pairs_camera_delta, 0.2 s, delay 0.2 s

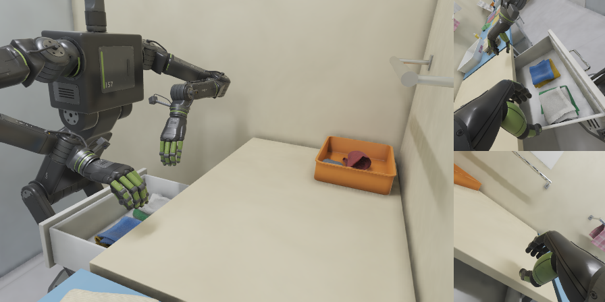R -227 128 808, 45 88 15, 81 -33 -48, 36, tips 15 21 124, 21 72 126, 4 72 125, -12 72 121, -28 75 109. L -193 20 1116, -2 89 45, 20 -43 88, 60, tips 15 -9 124, 21 -84 125, 4 -84 125, -12 -85 122, -28 -87 110. Base. Camera 1293, 5 -94 -34

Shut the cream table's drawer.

R: position x=-10 y=-4 z=+49 rotation rx=-3.5 ry=+1.5 rz=-0.5 thumb thumb_x=+0 thumb_y=+0 thumb_z=+0 index index_x=+0 index_y=+0 index_z=+0 middle middle_x=+0 middle_y=+0 middle_z=+0 ring ring_x=+0 ring_y=+0 ring_z=+0 little little_x=+0 little_y=+0 little_z=+0 | L: position x=+72 y=-32 z=+26 rotation rx=-3.3 ry=-13.4 rz=-4.5 grip=-1 thumb thumb_x=+0 thumb_y=+0 thumb_z=+0 index index_x=+0 index_y=+0 index_z=+0 middle middle_x=+0 middle_y=+0 middle_z=+0 ring ring_x=+0 ring_y=+0 ring_z=+0 little little_x=+0 little_y=+0 little_z=+0 | base forward=+0 left=+0 turn_left=+0.0
